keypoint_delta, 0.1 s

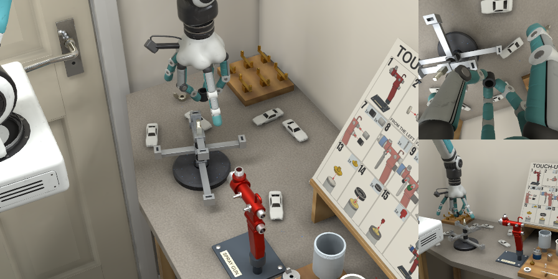R -51 887 1161, 1 100 1, 83 -1 56, 17, tips 0 -16 146, 91 -30 144, 10 14 147, -9 12 146, -99 -33 140. Base. Camera 1030, -3 66 75, 100 4 0

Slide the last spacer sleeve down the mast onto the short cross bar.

R496471452510500504484501489t500508496i498501501m494493496r505494496l498500499 B500500500
